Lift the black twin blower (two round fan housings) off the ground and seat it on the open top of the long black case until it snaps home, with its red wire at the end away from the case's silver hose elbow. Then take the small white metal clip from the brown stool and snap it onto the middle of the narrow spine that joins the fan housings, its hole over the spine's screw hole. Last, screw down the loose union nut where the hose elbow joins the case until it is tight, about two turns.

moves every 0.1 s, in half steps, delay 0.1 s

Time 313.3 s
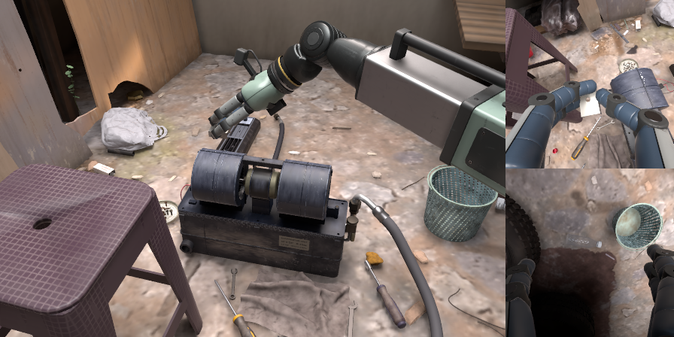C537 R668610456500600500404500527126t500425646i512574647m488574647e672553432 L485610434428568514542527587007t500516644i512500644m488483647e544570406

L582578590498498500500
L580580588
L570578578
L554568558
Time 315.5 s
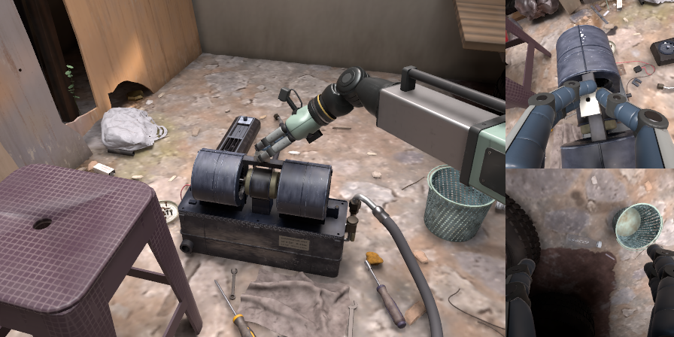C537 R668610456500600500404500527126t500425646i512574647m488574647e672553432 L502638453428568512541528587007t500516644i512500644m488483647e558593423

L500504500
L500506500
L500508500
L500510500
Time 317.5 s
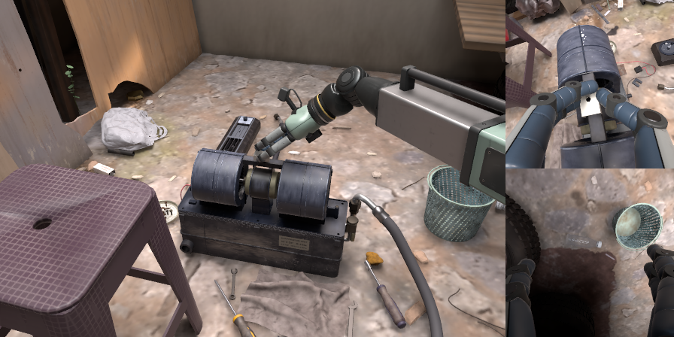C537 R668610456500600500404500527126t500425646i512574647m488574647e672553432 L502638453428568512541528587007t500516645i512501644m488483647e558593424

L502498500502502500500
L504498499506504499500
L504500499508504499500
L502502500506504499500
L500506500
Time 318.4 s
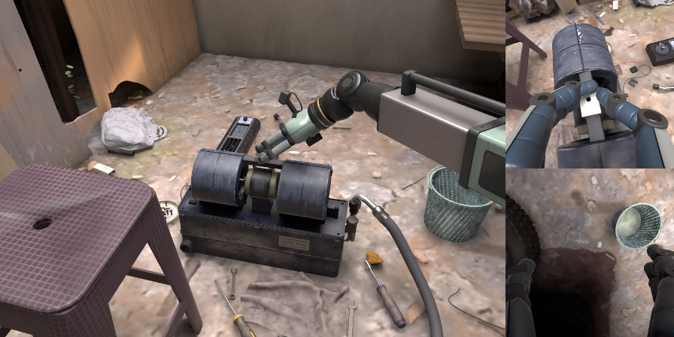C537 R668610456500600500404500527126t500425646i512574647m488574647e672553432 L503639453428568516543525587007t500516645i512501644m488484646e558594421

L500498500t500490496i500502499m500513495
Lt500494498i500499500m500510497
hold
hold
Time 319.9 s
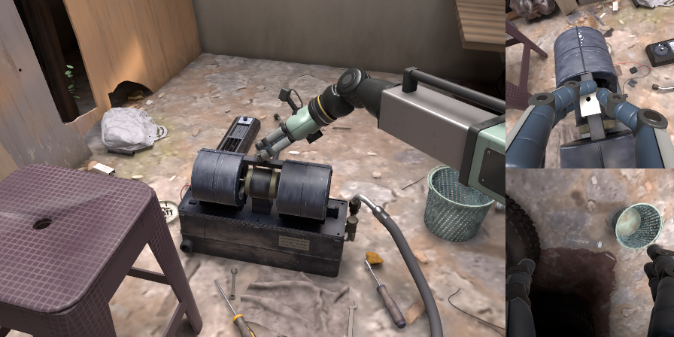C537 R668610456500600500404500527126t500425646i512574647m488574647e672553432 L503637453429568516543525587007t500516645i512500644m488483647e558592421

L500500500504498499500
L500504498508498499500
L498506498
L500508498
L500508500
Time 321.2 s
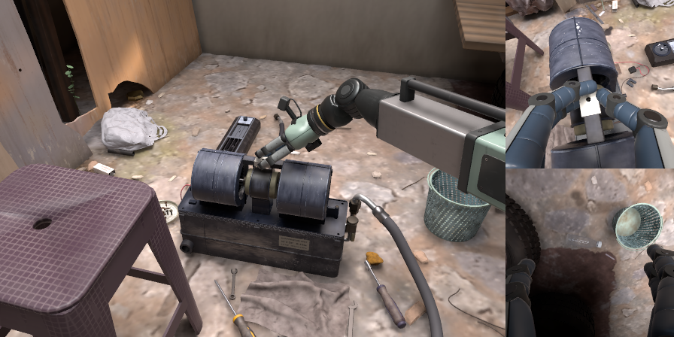C537 R668610456500600500404500527126t500425646i512574647m488574647e672553432 L503642453429568518542521588007t500516645i512500644m488483647e558596420

L500498500t500489496i500504499m500514495
hold
Li500504498m500515494
L500498500
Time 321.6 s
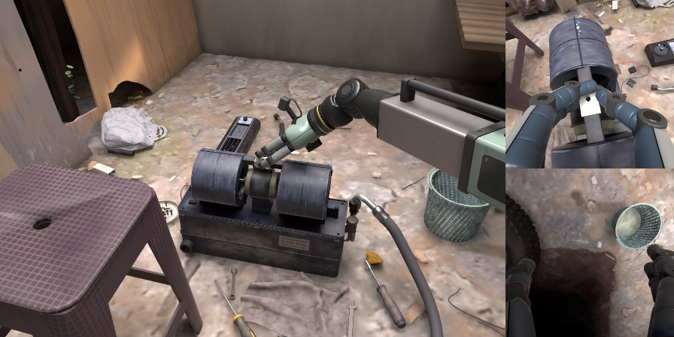C537 R668610456500600500404500527126t500425646i512574647m488574647e672553432 L503642453429568518542521588006t500515645i512501644m488484647e558596420

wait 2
L500498500t500494498i500500501m500508497
Lt500501500i500499501m500501500
Lt500502500i500496501m500498500
Lt500504500i500494501m500496500
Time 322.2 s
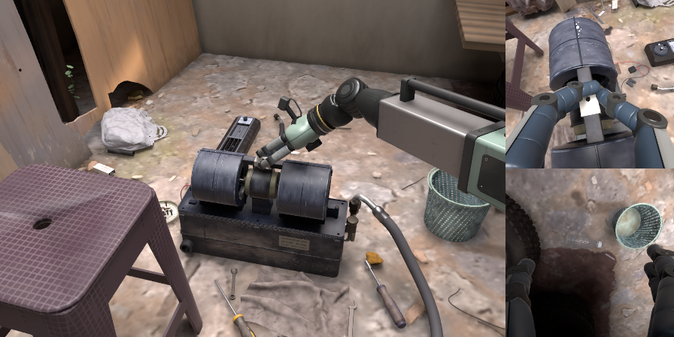C537 R668610456500600500404500527126t500425646i512574647m488574647e672553432 L503642453429568518542521588007t500517645i512503643m488482647e557596420

Lt500510500i500479502m500490500
Lt500513500i500470502m500488499
Lt500507500i500477502m500494500
Li500488502m500499500
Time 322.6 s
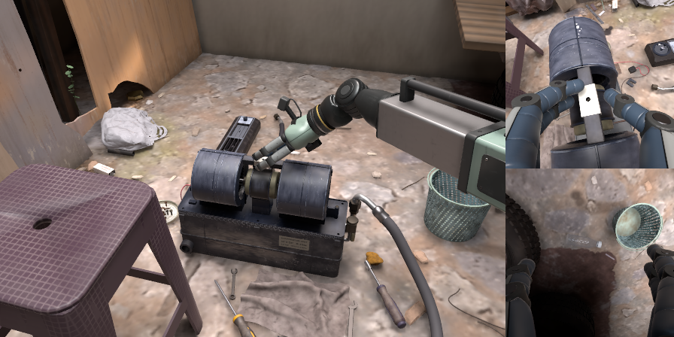C537 R668610456500600500404500527126t500425646i512574647m488574647e672553432 L503642453429568518542521588037t500528645i512477645m488472646e557596420

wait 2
Lm500501500
hold
L500498500
hold
L500496500
L502488500
L504478499
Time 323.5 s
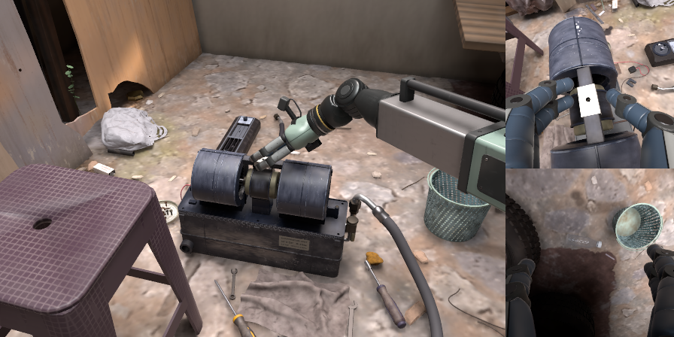C537 R668610456500600500404500527126t500425646i512574647m488574647e672553432 L502642453429568518542521588037t500528645i512474647m488473647e557596420

L508468499
L517454495493508493500
L529434493478520479500
L543426493466534467500t500498500i500502500m500502500
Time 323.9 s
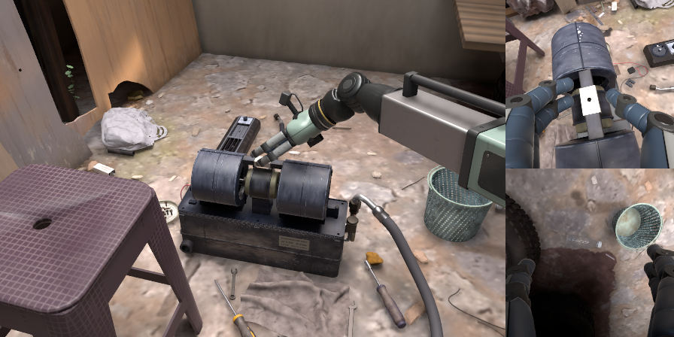C537 R668610456500600500404500527126t500425646i512574647m488574647e672553432 L504637453430570518545522587037t500528645i512474647m488473647e558589419

L558430496459544462500t500490497i500508498m500508498
L569446503457550461500t500496499i500503499m500504499
L578462507453556459500t500489497i500509498m500509498
L583476513450558458500t500504502i500497501m500497501
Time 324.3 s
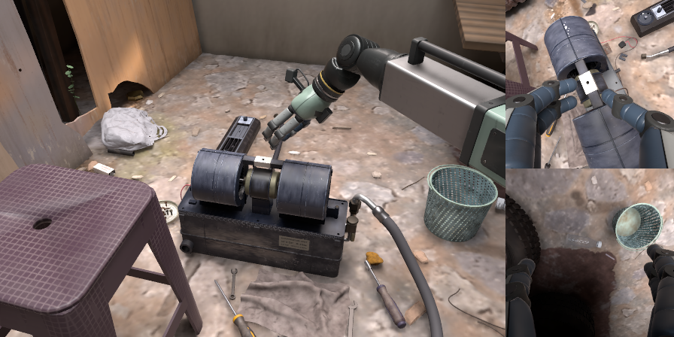C537 R668610456500600500404500527126t500425646i512574647m488574647e672553432 L514627452450585515568528568026t500522644i512478645m488479645e556574422

L587482514450560458500
L592488515450560458500
L594490517451562460500
L594496517456568467500
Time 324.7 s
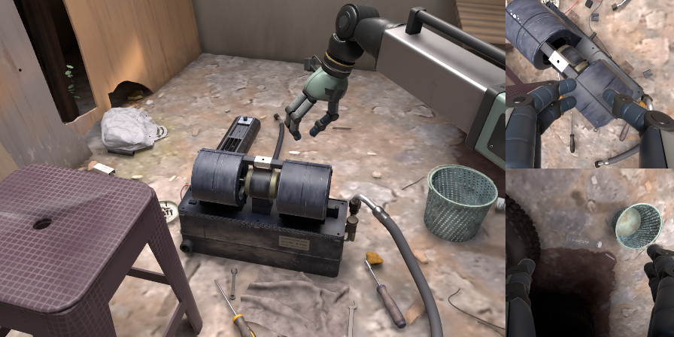C537 R668610456500600500404500527126t500425646i512574647m488574647e672553432 L529625454474597502591524533032t500525646i512476646m488476646e556567432

L594498517466576477500
L593500513477582486500
L595502513484586488500
L591506511486586490500
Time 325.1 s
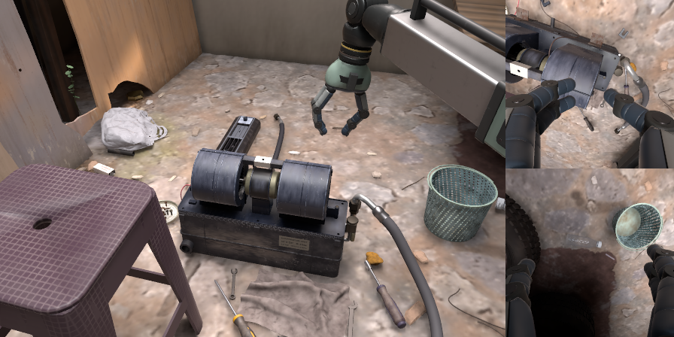C537 R668610456500600500404500527126t500425646i512574647m488574647e672553432 L544625456485598491598514488032t500525646i512476646m488476646e564566438

L584512508486586490500
L572522506487586492500
L556532505487588492500
L537540502487588492500
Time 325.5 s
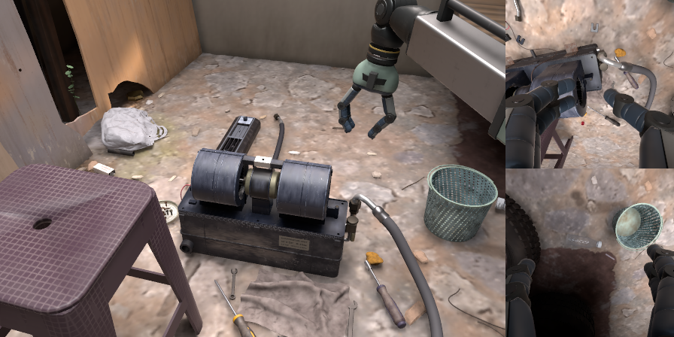C537 R668610456500600500404500527126t500425646i512574647m488574647e672553432 L557627457485599491581507442033t500525646i512476646m488476646e575569439

L524548498487588492500
L512554496488588492500
L503562493488588492500
L497566492488588490500
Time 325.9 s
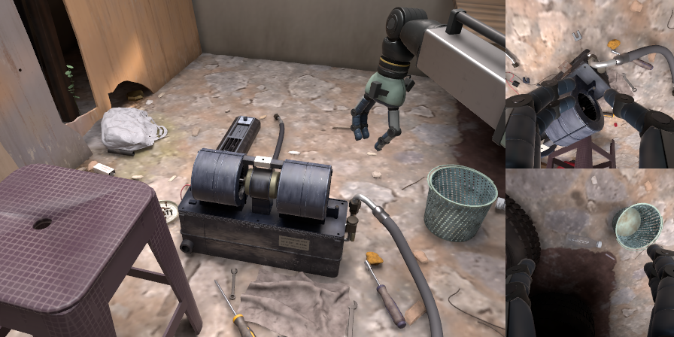C537 R668610456500600500404500527126t500425646i512574647m488574647e672553432 L561636457485598491543498410033t500525646i512476646m488476646e577577438

L495568493487586492500
L493568493487586492500
L493570493487588492500
L493562493488580492500
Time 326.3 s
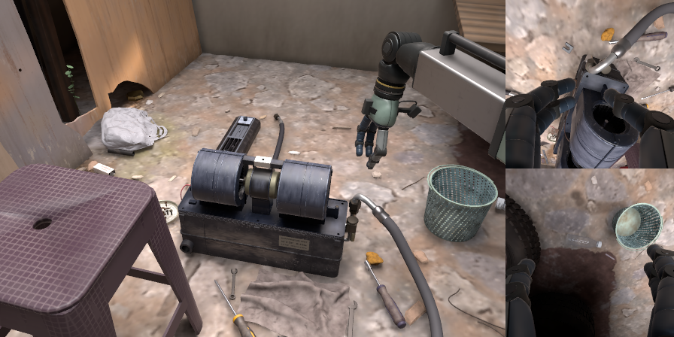C537 R668610456500600500404500527126t500425646i512574647m488574647e672553432 L561647456485599491495490401033t500525646i512476646m488476646e576586438

L495552493491566493500
L497534494495544497500
L500516498498524498500
L500504500
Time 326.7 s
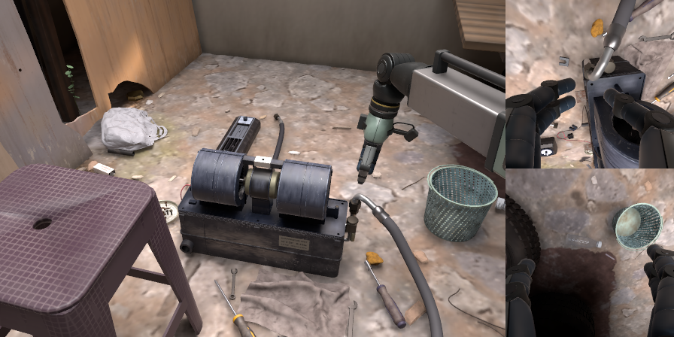C537 R668610456500600500404500527126t500425646i512574647m488574647e672553432 L560656455486599491461486409033t500525646i512476646m488476646e576592437

hold
hold
hold
L500504498498516498500
L499512496495530497500
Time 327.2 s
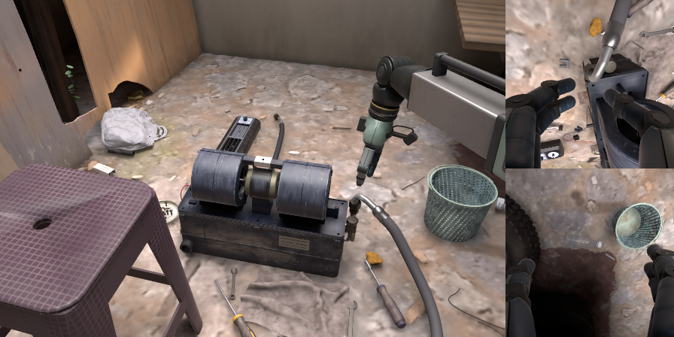C537 R668610456500600500404500527126t500425646i512574647m488574647e672553432 L560656455486599491458486410033t500525646i512476646m488476646e576593437

L499518494493544497500
L499518494493548497500
L497518496493548497500
L497518496493548495500
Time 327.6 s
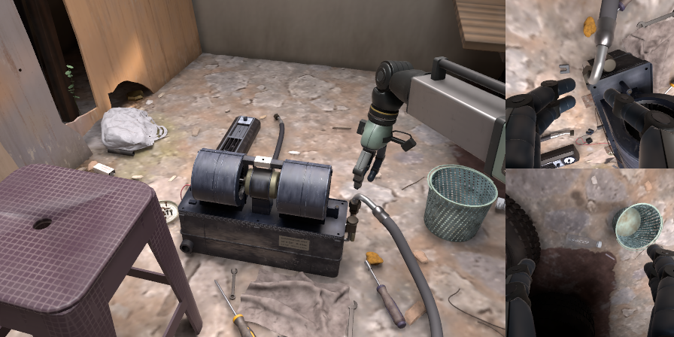C537 R668610456500600500404500527126t500425646i512574647m488574647e672553432 L559659454485599491438484423033t500525646i512476646m488476646e576595436

L497520496493544495500
L497524494493540497500
L497530494496528499500
L495536495
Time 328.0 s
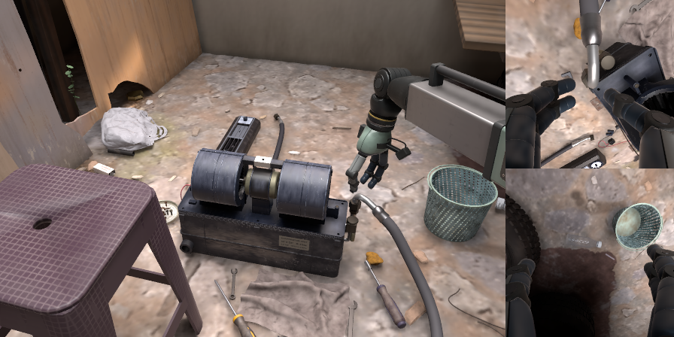C537 R668610456500600500404500527126t500425646i512574647m488574647e672553432 L559663454485599491421483441033t500525646i512476646m488476646e575599436

L493538497
L493538497
L495536497
L495532497
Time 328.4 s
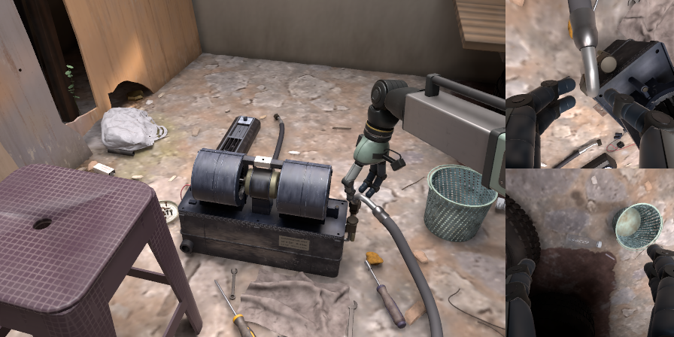C537 R668610456500600500404500527126t500425646i512574647m488574647e672553432 L558669453485598491419483445033t500525646i512476646m488476646e574604435

L497522496
hold
hold
hold
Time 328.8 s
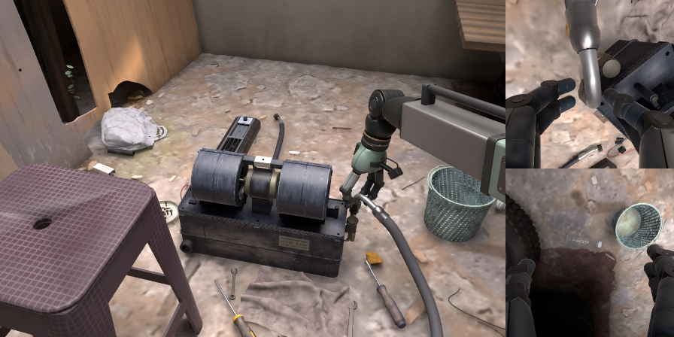C537 R668610456500600500404500527126t500425646i512574647m488574647e672553432 L557673453485598491419483444033t500525646i512476646m488476646e574607435

hold
L500498500
L500502500
L500504500
L498504500
L498504500
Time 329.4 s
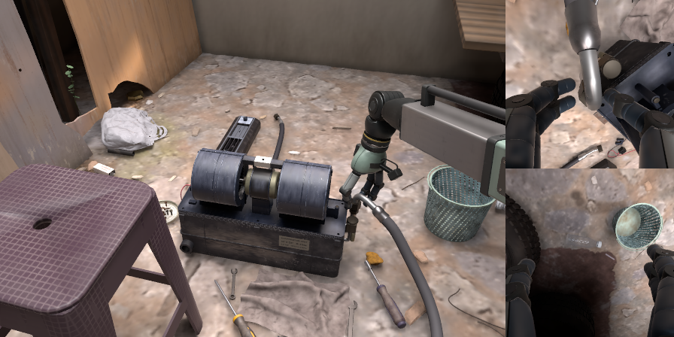C537 R668610456500600500404500527126t500425646i512574647m488574647e672553432 L557674453485598491419483444033t500525646i512476646m488476646e574608435

L498504498
L500506498
L500506498
hold
L500498500
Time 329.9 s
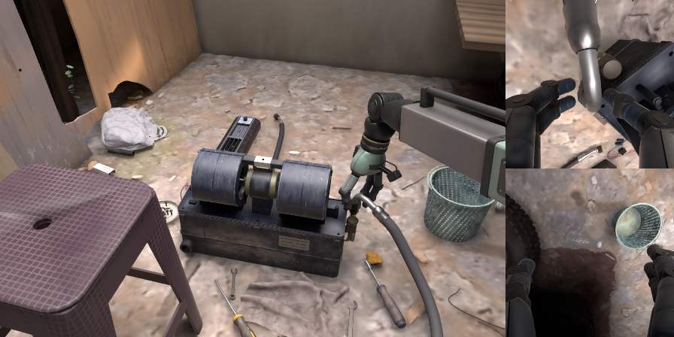C537 R668610456500600500404500527126t500425646i512574647m488574647e672553432 L557675453485598491419482444032t500525645i512476646m488476646e574608435

hold
hold
Lt500501500
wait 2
L502496500
L502492502502492500500
L502492502507456503500
L502494502513414508500t500495500i500505500m500505500
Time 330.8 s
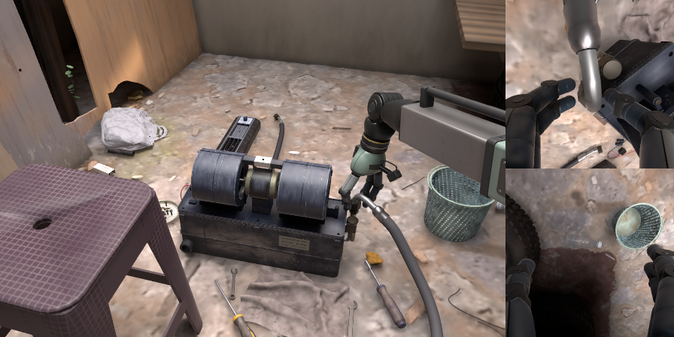C537 R668610456500600500404500527126t500425646i512574647m488574647e672553432 L557674453485599491420483443033t500526645i512476646m488476646e574608435

L500496500518380511500t500496499i500502499m500502499
L500498500518372513500t500484495i500512497m500512497
L500498500513406508500t500496500i500504500m500504500
L502498500509448505500t500503501
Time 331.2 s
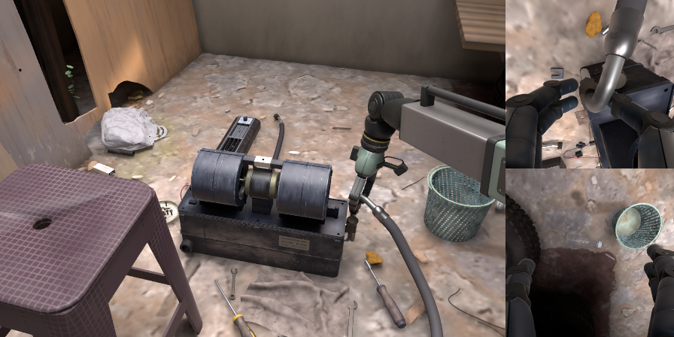C537 R668610456500600500404500527126t500425646i512574647m488574647e672553432 L557674453485598491470486406019t500519644i512482645m488482645e574608435

Lt500494498i500502499m500503499
L500498500500502500500t500477490i500515494m500515494
L500498500493544497500t500473487i500519492m500519492
L500496502487590492500t500479490i500513495m500515494
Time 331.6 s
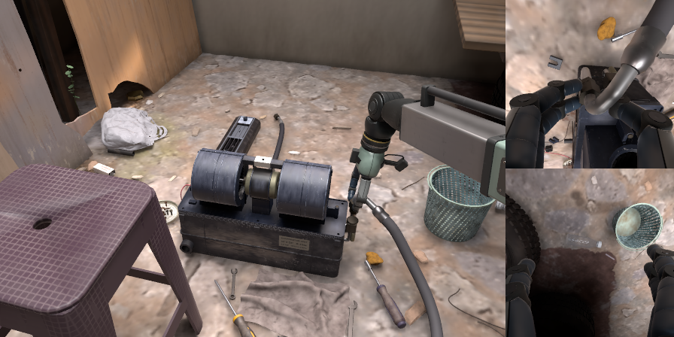C537 R668610456500600500404500527126t500425646i512574647m488574647e672553432 L557674453485599491482488402016t500518644i512485644m488484645e574608435

L500496502482624489500t500476488i500516494m500517493
L500496502478640487500t500472485i500519492m500519492
L502496502478646487500t500469482i500522490m500522490
L502496502478640487500t500474487i500518493m500518493
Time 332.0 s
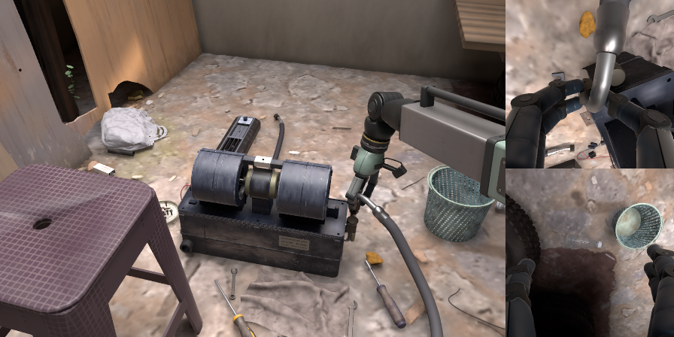C537 R668610456500600500404500527126t500425646i512574647m488574647e672553432 L557674453485599491426483434016t500518644i512485645m488485645e574608435

L502496502484602490500t500491497i500506498m500506498
L502496500489560496500t500501500i500499500m500499500
Lt500503500i500497500m500496501
L502498500498502500500t500503500i500496500m500495501
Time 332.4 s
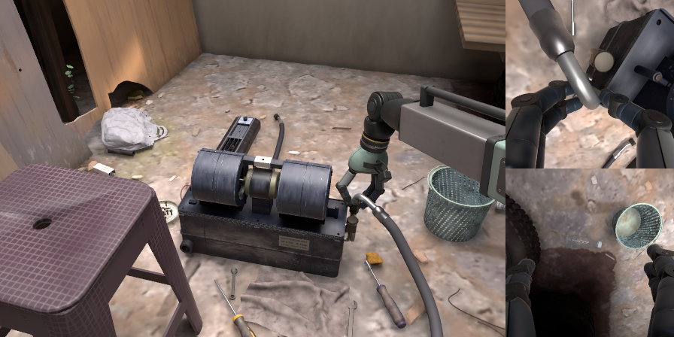C537 R668610456500600500404500527126t500425646i512574647m488574647e672553432 L557674453486599491403484483019t500520645i512484645m488484645e574608435

L500498500505458505500m500497500
L500498500513412508500
L500498500518376511500
L500498500520360513500t500496500i500502501m500502501
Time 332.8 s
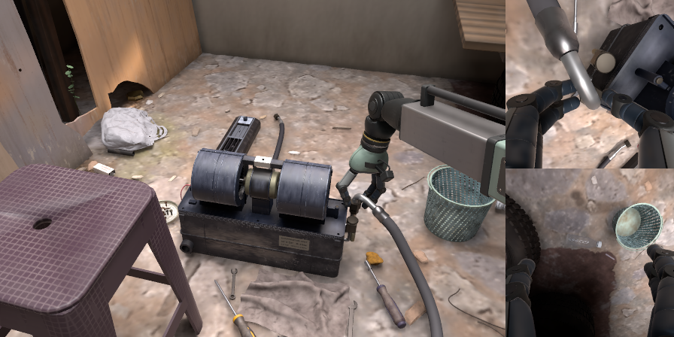C537 R668610456500600500404500527126t500425646i512574647m488574647e672553432 L557674453485598491411483458025t500523645i512480645m488481645e574608435

L500498500520356513500t500501500m500501501
L500498500520362513500t500501500i500503501m500502501
L500496500516400510500i500504500m500503501
Li500503500
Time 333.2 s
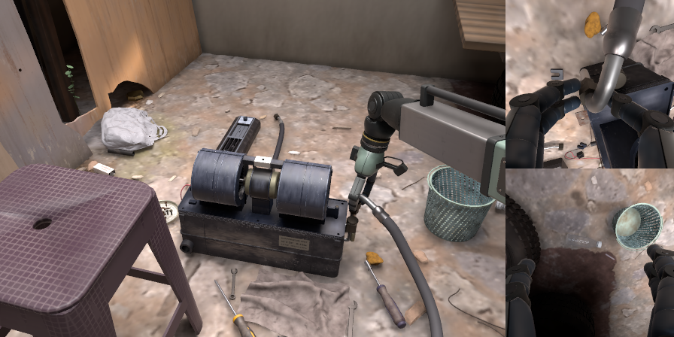C537 R668610456500600500404500527126t500425646i512574647m488574647e672553432 L557674453486599491469486406024t500523645i512482646m488482646e574608435

Lt500491497i500506498m500505498
L500498500500504500500t500477491i500515493m500515493
L500498500493544497500t500467482i500525487m500524487
L500498500487590492500t500466480i500528485m500526487
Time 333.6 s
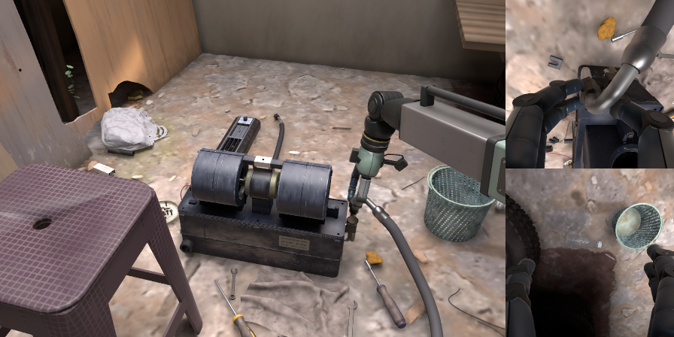C537 R668610456500600500404500527126t500425646i512574647m488574647e672553432 L557674453485599491481488402016t500519644i512485646m488486645e574608435

L500496500482624489500t500466480i500528486m500526487
L502496500480638487500
L502496500478642487500m500525488
L502496500478636489500t500473486i500522490m500519491
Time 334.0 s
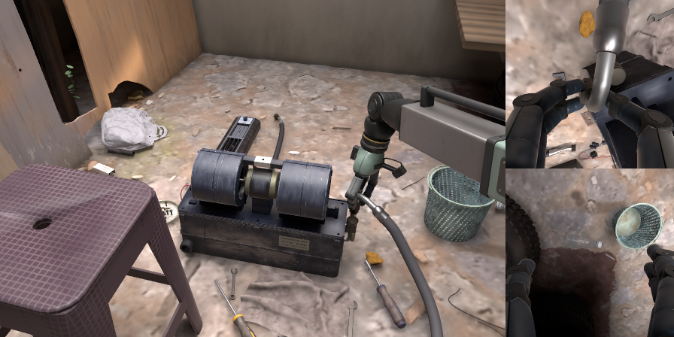C537 R668610456500600500404500527126t500425646i512574647m488574647e672553432 L557674453486599492426484435015t500518644i512486645m488487644e574608434

L502496500483600493500t500490496i500508497m500507498
L502496500489558496500t500501500i500499500m500499500
L502498500494524499500t500503500i500497500m500496501
L500498500498500500500t500503500i500496500m500495501
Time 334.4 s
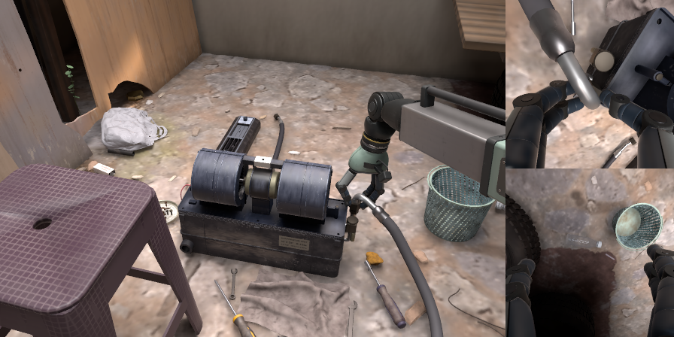C537 R668610456500600500404500527126t500425646i512574647m488574647e672553432 L557674453486599492403485483019t500521644i512484646m488486645e574608435

L500498500505458505500i500497499m500496500
L500498500512412508500
L500498500518376511500i500496500m500496500
L500498500520360513500t500497501i500502501m500501501
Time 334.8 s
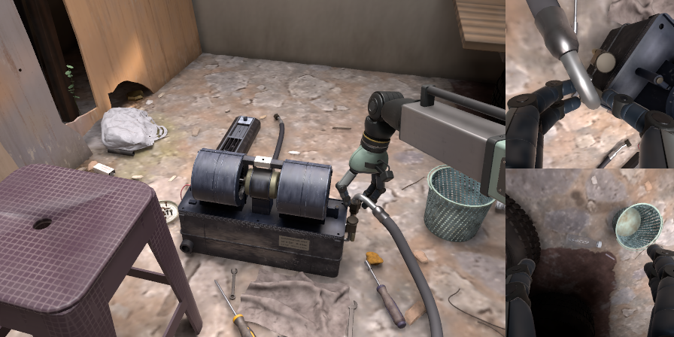C537 R668610456500600500404500527126t500425646i512574647m488574647e672553432 L557674453485599491411483458025t500523644i512481645m488482645e574608435

L500498500520356513500t500502501i500502501m500501502
L500498500520362513500i500503501
L500496500516400510500i500504500m500504500
Lt500496499i500502499m500502499
